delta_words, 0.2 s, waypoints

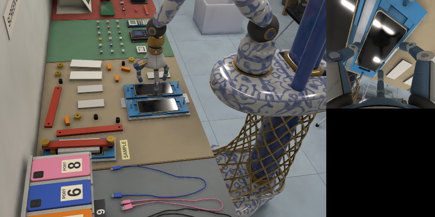R 17 849 1128, 1 100 -1, -19 1 98, 98, tips 0 -56 147, 48 28 146, -51 29 147. Base. Camera 892, 4 66 75, 100 -7 0

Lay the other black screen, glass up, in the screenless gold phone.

R right 4 up 1 near 2 tipaway 3 tipleft 1 close 1t500500500i500500500m502499499 B500500500
